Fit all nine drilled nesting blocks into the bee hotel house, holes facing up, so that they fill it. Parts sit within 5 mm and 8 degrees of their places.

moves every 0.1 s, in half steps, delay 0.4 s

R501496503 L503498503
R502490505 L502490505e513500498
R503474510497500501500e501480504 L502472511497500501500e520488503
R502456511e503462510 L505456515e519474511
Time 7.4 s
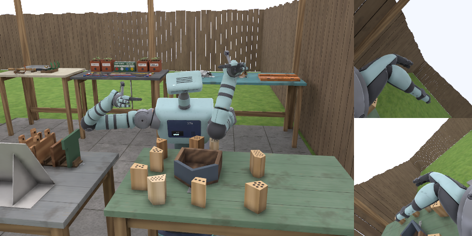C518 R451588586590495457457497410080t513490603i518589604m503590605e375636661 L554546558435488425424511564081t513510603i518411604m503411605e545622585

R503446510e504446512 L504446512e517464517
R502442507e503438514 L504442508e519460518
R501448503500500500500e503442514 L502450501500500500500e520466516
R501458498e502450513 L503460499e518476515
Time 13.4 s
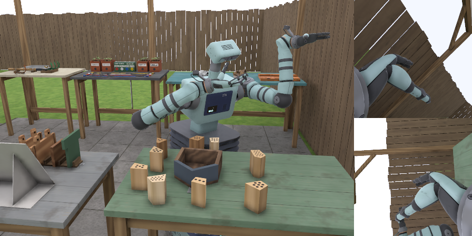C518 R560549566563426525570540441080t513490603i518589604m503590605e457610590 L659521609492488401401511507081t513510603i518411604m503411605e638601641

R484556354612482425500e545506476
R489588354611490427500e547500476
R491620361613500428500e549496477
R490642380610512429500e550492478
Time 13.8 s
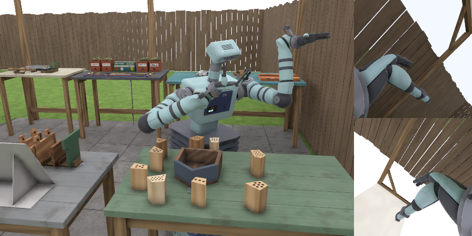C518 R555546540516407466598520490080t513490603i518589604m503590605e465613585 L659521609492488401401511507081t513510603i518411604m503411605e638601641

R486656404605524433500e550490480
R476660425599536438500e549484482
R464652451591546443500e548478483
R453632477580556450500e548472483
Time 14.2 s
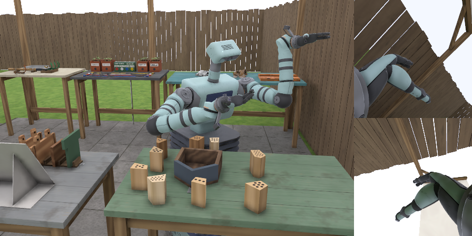C518 R552566509483456412596474494080t513490603i518589604m503590605e474614580 L659521609492488401401511507081t513510603i518411604m503411605e638601641

R444608497569564457500e545470486
R440584513557568465500e545470488
R441560523548570473500e541468491
R442538530539566480500e539468491
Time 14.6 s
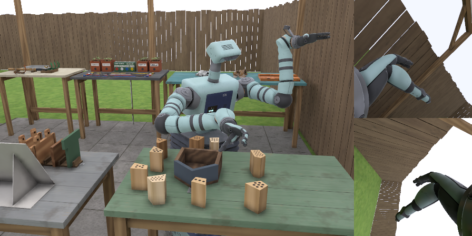C518 R544608490455546423563455436080t513490603i518589604m503590605e484610576 L659521609492488401401511507081t513510603i518411604m503411605e638601641

R449518535531560486500e534470493
R458504534523554489500e531472496
R465496532517548493500e531476496
R471490528514540497500e529480497
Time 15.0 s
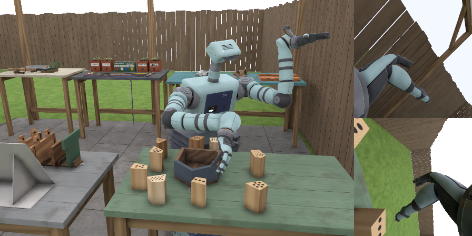C518 R531627495445580476511479403080t513490603i518589604m503590605e492604574 L659521609492488401401511507081t513510603i518411604m503411605e638601641

R477488524510530497500e522484497
R482488519506524500500e519488500
R488488515504516499500
R495492509503508499500
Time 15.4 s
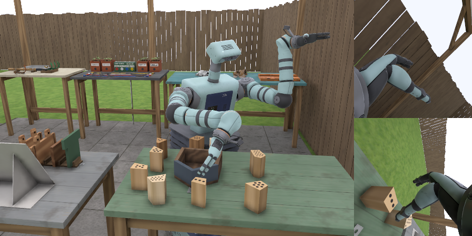C518 R523629502448585508475494403080t513490603i518589604m503590605e497597573 L659521610492488401401511507081t513510603i518411604m503411605e638601641

R498494506
hold
hold
R499496504
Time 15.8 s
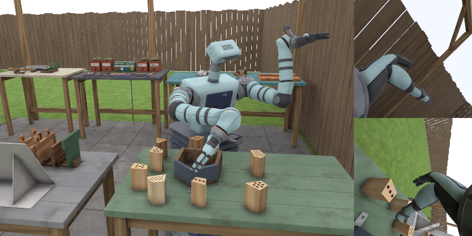C518 R519627506453585523457500410080t513490603i518589604m503590605e500594573 L659521610492488401401511507081t513510603i518411604m503411605e638601641

hold
Rt500505501i500495501m500494500
R501500504t500511501i500489501m500489500
R501514504t500508501i500491501m500488500
R501534504t500505500m500495500
R499542504t500501500i500501500m500499500
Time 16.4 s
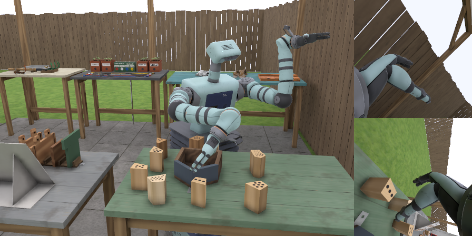C518 R519627506453585523456500410080t513490603i518589604m503589605e500594573 L659521609492488401401511507081t513510603i518411604m503411605e638601641

R499536504t500511501i500493501m500497500
R501520504t500502500i500499500m500498500
R501506504t500507500i500497500m500497500
Rt501518499i500490500m500493500
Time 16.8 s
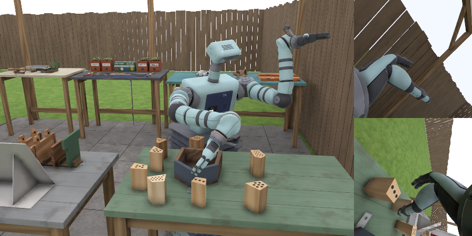C518 R519631506453585523456500410067t513499605i518579606m503578605e500596573 L659521610492488401401511507081t513510603i518411604m503411605e638601641

Rt500500499i500501500m500499500
Rt500493499i500503499m500502500
Rt499488500
hold
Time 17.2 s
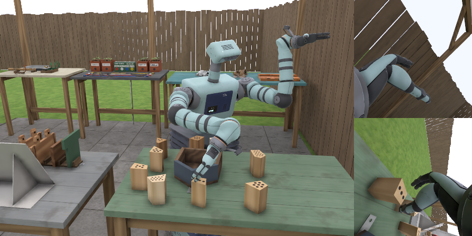C518 R519637506453585523456500410057t513506605i518576606m504576605e499599573 L659521609492488401401511507081t513510603i518411604m503411605e638601641

R500492506
R499490508
hold
hold
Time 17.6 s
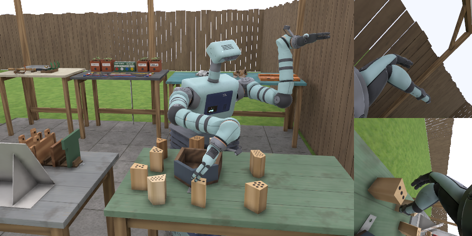C518 R519637506453585523456500410060t513503605i518576605m503576605e499599573 L659521609492488401401511507081t513510603i518411604m503411605e638601641

Rt500499500i500498500m500499500
R503498503t500503500i500494500m500495500
R506500502
R506510502499500502500m500496500
R503520503t500503500
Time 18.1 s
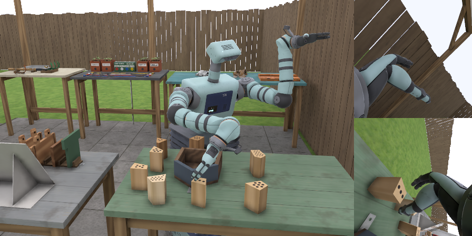C518 R519637506453585523456500410062t512502605i518577605m503576605e499599573 L659521609492488401401511507081t513510603i518411604m503411605e638601641

R501528503t500503500
R499534504t500503500
R499528504t500505500i500495500m500497500
R499514504t500501500i500500501m500499500
